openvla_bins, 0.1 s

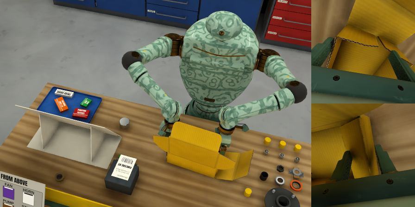R 85 196 1566, 8 82 57, -93 -15 35, 46. L 300 206 1537, -5 74 67, -15 65 -74, 108. Base. Camera 1359, 1 -67 -75

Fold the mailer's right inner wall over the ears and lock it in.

127 130 131 128 120 134 97 128 128 128 128 128 128 251 128 128 128
